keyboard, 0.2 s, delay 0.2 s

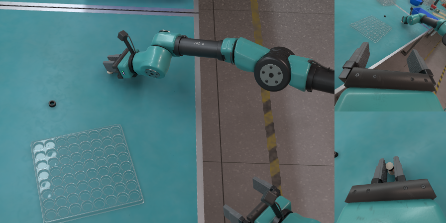R -142 1338 1310, -80 44 40, 44 -1 90, 19. L 219 1126 673, -68 22 70, 71 -6 70, 94. Camera 1379, 3 77 64, 100 -4 0

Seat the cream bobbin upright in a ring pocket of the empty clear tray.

R> r4 x6
